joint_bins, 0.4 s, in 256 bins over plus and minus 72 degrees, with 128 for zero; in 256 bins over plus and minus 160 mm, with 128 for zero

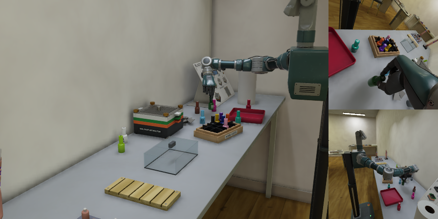R joints 69 53 -64 62 111 -100 -101, 540 -320 1023, 0 0 -100, -37 93 0, 6, tips 15 30 124, 16 58 126, 6 44 68, -10 40 60, -21 40 54. Torso joints 788. Base. Camera 124 1592 1488, 34 -90 -27, -94 -35 -2

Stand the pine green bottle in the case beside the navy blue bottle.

124 145 132 173 137 138 155 0 128 128 128 128 128 128 128 128 126 128 128 127 128 129 126 128 128 128 128
